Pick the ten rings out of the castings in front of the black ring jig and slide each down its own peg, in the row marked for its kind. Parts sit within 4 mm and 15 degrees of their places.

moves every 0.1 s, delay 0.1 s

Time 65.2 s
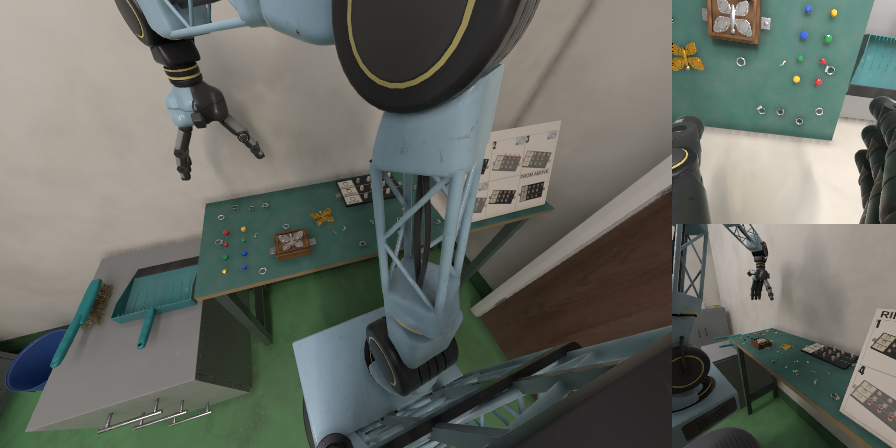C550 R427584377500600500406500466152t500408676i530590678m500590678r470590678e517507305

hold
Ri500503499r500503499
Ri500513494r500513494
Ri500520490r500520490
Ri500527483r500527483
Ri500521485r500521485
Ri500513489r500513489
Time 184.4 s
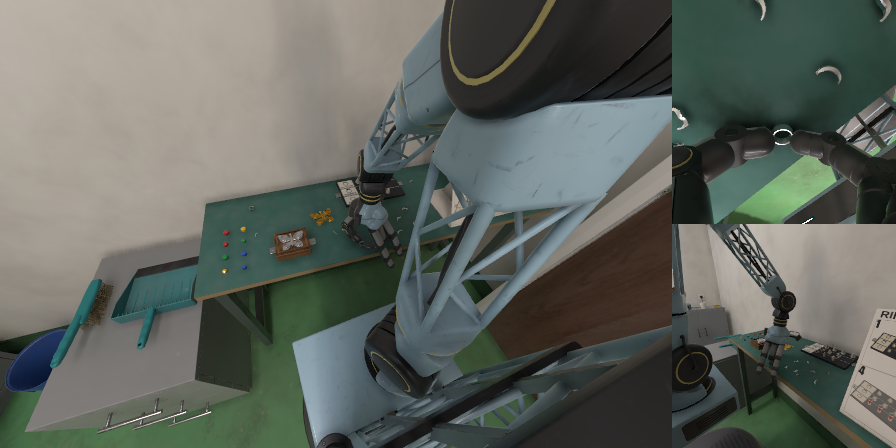C550 R522654358496598482580493440013t500480658i530616664m500516660r470616665e532503290

Ri500496503r500500499
R500497500
R500493500
R500489500i500499501r500495504
R501485501
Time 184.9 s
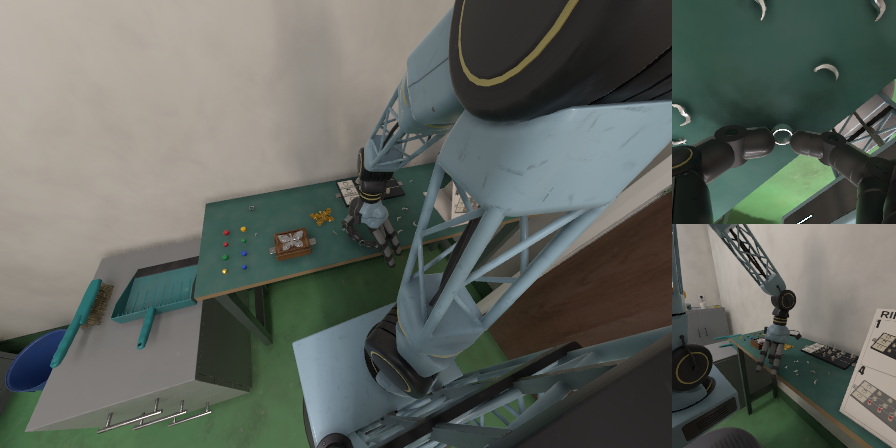C550 R522653358496598482580493440013t500480658i530611667m500516660r470616664e533503289

R503480507
R506476516i500501499r500498501
R509480529
R513486539
R516492548i500499500
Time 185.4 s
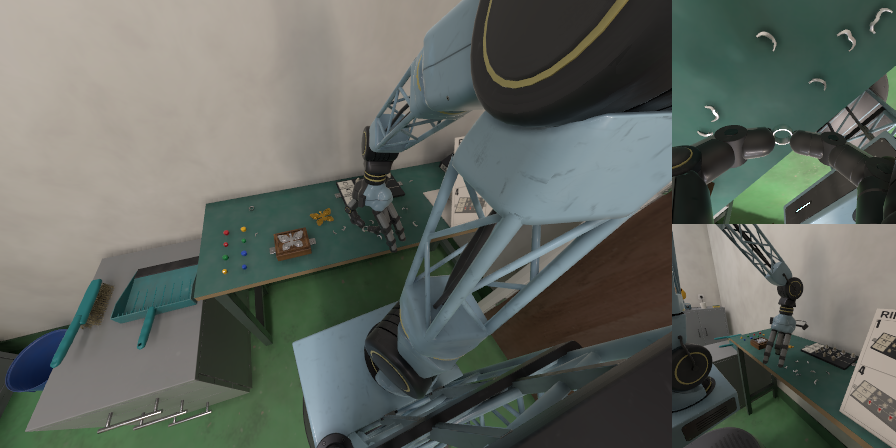C550 R525642367496598482580493440013t500480658i530612667m500516660r470610668e536502287

R518495553
R519497556
R520498556e470515549
R520499556
R518500555501500500500
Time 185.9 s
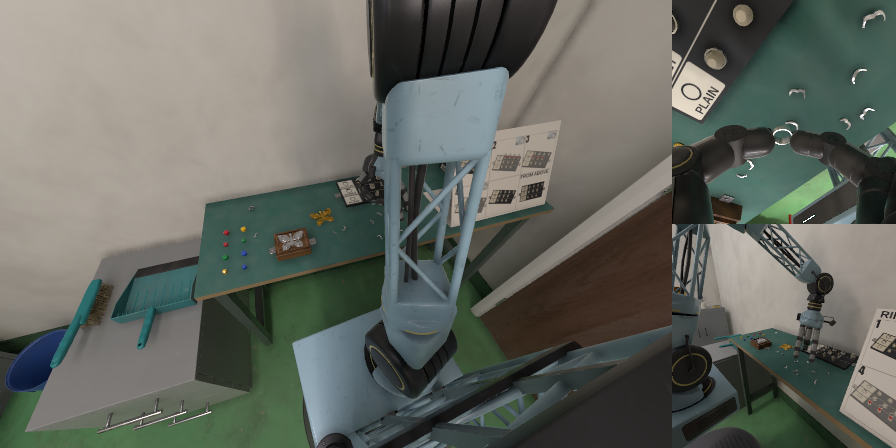C550 R536640395496598481580492440013t500480658i530610668m500516660r470611668e520508310

R516500548
R514500539
R510500528
R506500518
R503500508
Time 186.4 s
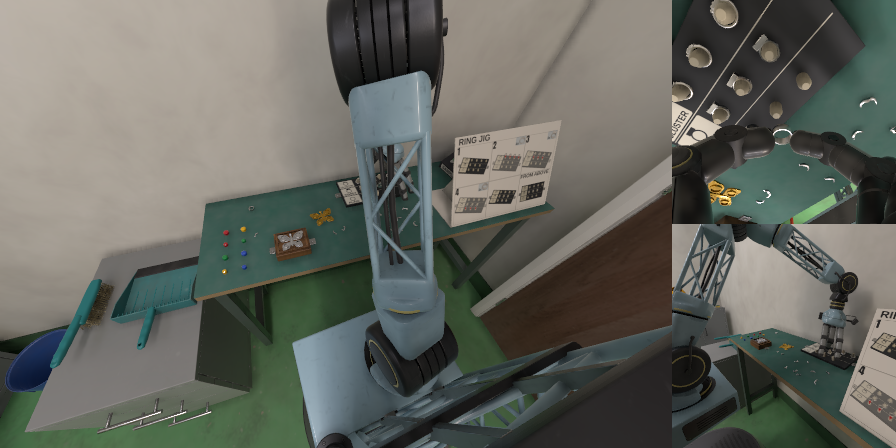C550 R543640416496598482580492440013t500480658i530610668m500516660r470611668e514517331

hold
hold
R499499499
hold
hold
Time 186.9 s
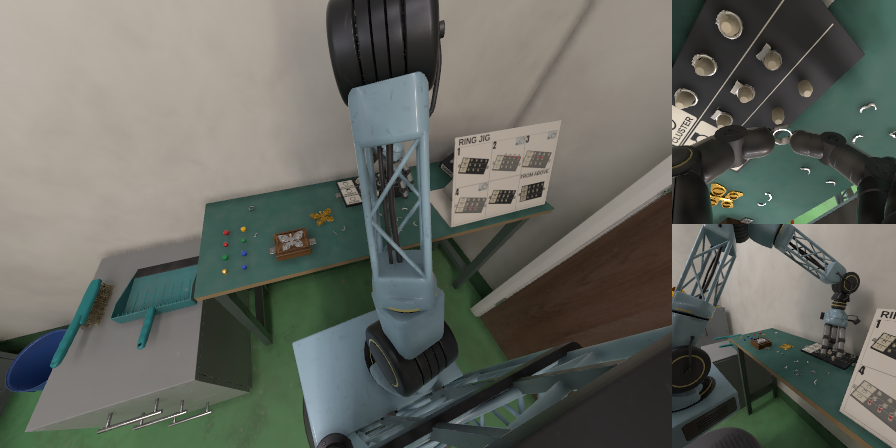C550 R544639418496598482580493440013t500480658i530610668m500516660r470611668e514518333

R498506498i500501500
R496512496t500501500i500502499m500497499r500502499
R495514496i500503498r500503498
R496513497i500503497r500504497
R498512498i500504497m500498499r500504497
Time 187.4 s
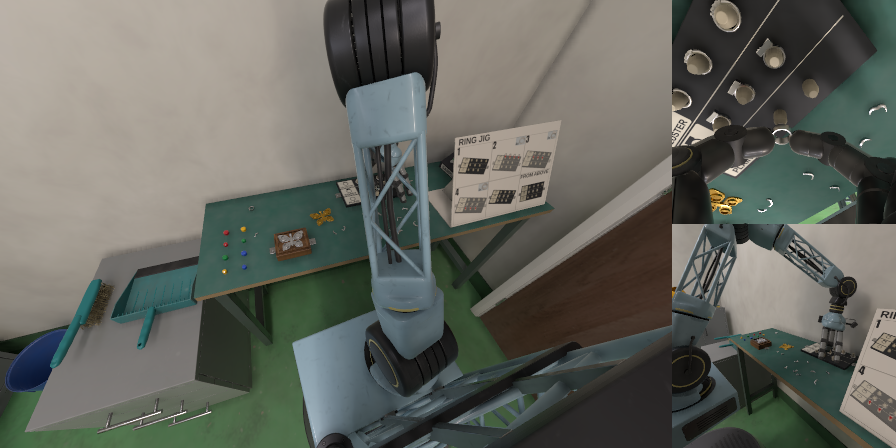C550 R542644416496598482580493440013t500479658i530613666m500515660r470613666e513518333

R500511500i500504497r500504497
R500510500i500504498
R500510500i500503498r500503498
R500508500
R500507500i500502498
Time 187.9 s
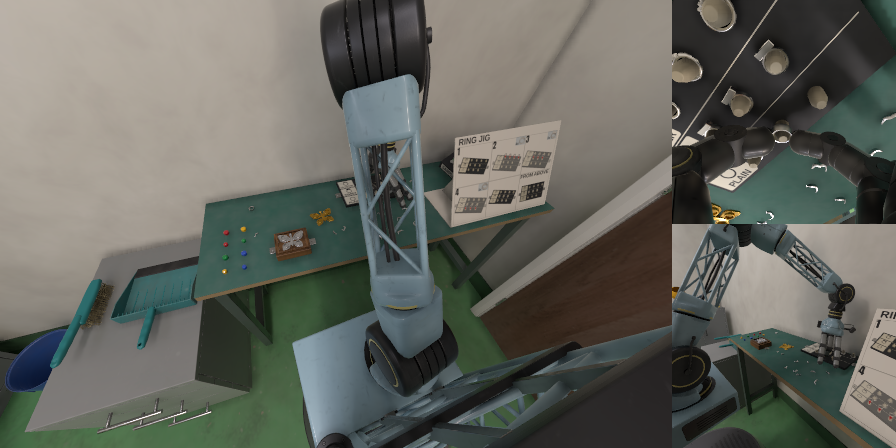C550 R542650416496598482580493440013t500479658i530619662m500515660r470618662e512520336

R500505500r500501499
Ri500504496m500499499
Rt500501500i500501500m500499500
Rt500499500i500499501m500500499r500500501
Rm500501500
